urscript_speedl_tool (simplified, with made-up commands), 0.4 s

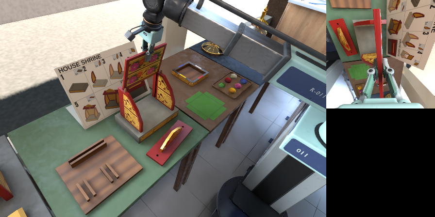R -30 419 697, -13 98 13, -70 -18 69, 8. Base. Camera 772, 6 71 70, 100 -9 0

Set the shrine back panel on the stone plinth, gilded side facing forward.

speedl(in_tool([-0.002, 0.043, 0.012, 0.29, 0.00, 0.00]), a=5)
rq_move(254)
set_base([0.000, 0.000, 0.000])
